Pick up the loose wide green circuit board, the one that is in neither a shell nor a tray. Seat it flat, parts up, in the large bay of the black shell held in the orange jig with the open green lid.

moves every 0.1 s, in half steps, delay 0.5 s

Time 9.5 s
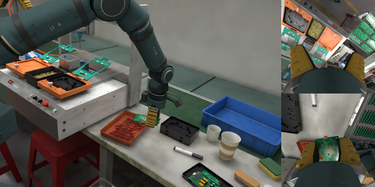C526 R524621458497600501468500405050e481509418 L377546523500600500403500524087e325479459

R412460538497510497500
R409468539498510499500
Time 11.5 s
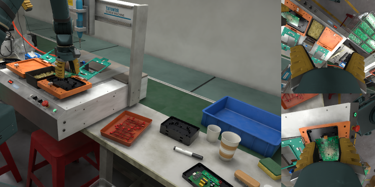C526 R435602495505600496439500421050e435489444 L377546523500600500403500524087e325479459

R500500500
hold
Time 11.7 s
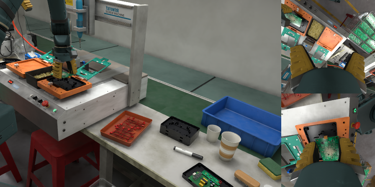C526 R433603496505600496438500421050e435489444 L377546523500600500403500524087e325479459

hold
R501510498
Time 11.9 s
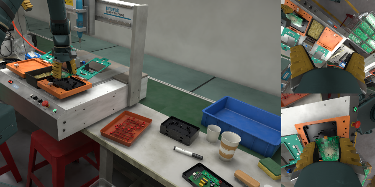C526 R433603496505600496438500421050e435489445 L377546523500600500403500524087e325479459

R503520499
R503528499502502501500 L500500500
R502528501
R501524498501500503500
R500518500
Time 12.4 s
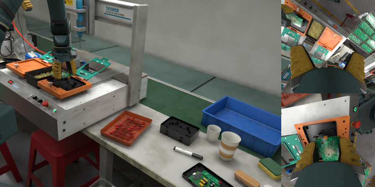C526 R433604496505600496438500421050e435490445 L377546523500600500403500524087e325479459

R500512500
R500508500
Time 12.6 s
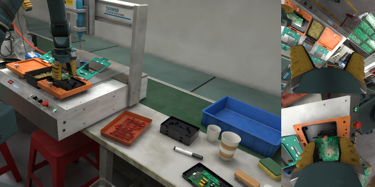C526 R433606496505600496438500421050e435490446 L377546523500600500403500524087e325479459

R501504498500500500490
hold
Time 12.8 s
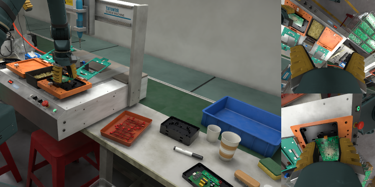C526 R433609496504600496438500422050e435492448 L377546523500600500403500524087e325479459

hold
R500502500
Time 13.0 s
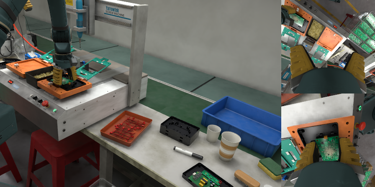C526 R433611496503600497438499422050e435493449 L377546523500600500403500524087e325479459

hold
R500502500498500499504
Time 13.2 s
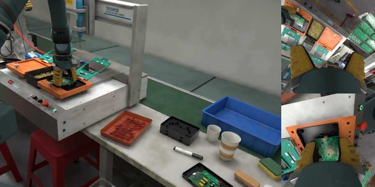C526 R433611496503600497438500422050e435493449 L377546523500600500403500524087e325479459

hold
hold
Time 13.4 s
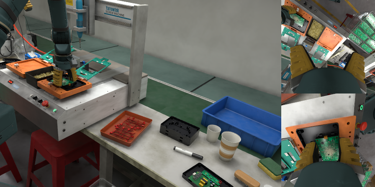C526 R433612496503600497438500422050e436493449 L377546523500600500403500524087e325479459

R500502500500500500510
hold
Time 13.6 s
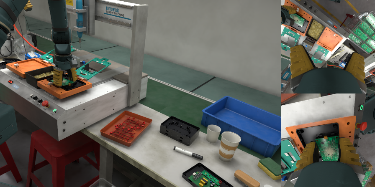C526 R433612496503600497438500422050e436493449 L377546523500600500403500524087e325479459

hold
hold
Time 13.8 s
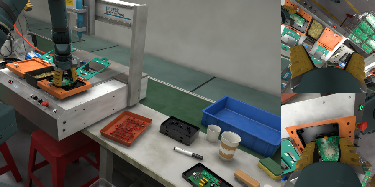C526 R433612496503600497438500422050e436493449 L377546523500600500403500524087e325479459

hold
hold
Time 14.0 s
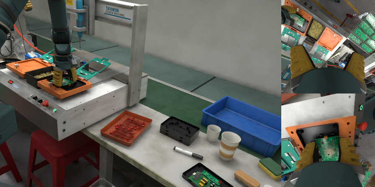C526 R433612496503600497438500422050e436493449 L377546523500600500403500524087e325479459

R500488500
R500472500
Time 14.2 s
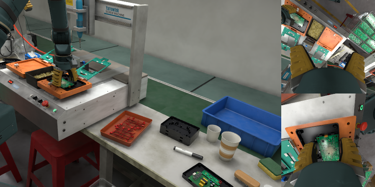C526 R433612496503600497438500422057e436493449 L377546523500600500403500524087e325479459

R500452500
R500436500
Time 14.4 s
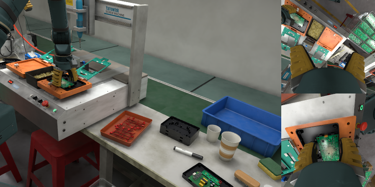C526 R433612496503600497438500422057e436494449 L377546523500600500403500524087e325479459

R500428500
R500432500
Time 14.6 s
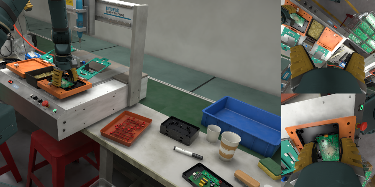C526 R433612496503600497438500422057e436493449 L377546523500600500403500524087e325479459

R499444502
R500460500
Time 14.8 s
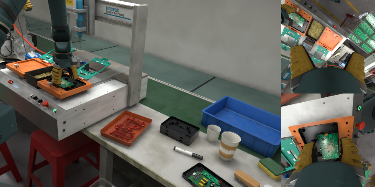C526 R433606496503600497438500422057e436490446 L377546523500600500403500524087e325479459

R500480500
hold
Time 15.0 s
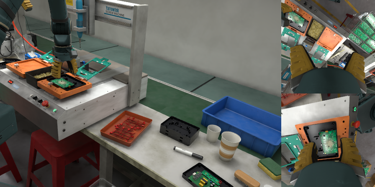C526 R433601496503600497438500422057e436488443 L377546523500600500403500524087e325479459

R500498500
R500500500
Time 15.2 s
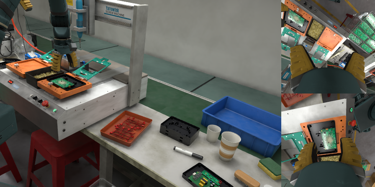C526 R433593496503600498438500422057e436485439 L377546523500600500403500524087e325479459

hold
hold
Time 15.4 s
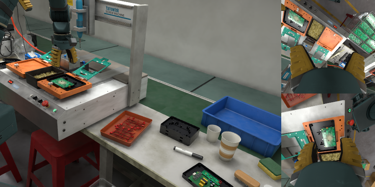C526 R433590496503600497438500422057e436483435 L377546523500600500403500524087e325479459

hold
hold
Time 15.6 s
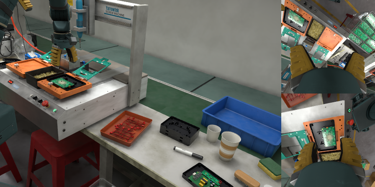C526 R433589496503600497438500422057e436483435 L377546523500600500403500524087e325479459

hold
hold
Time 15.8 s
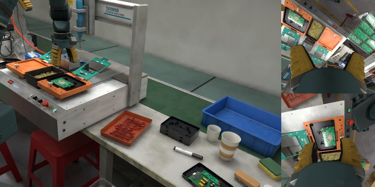C526 R433589496503600497438500422057e436483435 L377546523500600500403500524087e325479459

hold
hold
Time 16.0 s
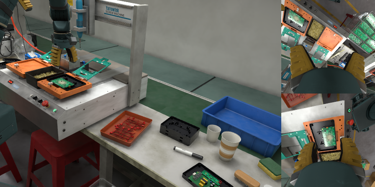C526 R433589496503600497438500422057e436483435 L377546523500600500403500524087e325479459

hold
hold
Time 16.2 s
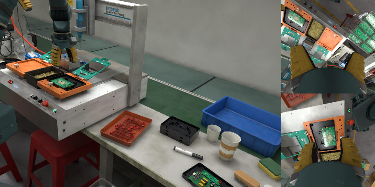C526 R433589496503600497438500422057e436483435 L377546523500600500403500524087e325479459

done
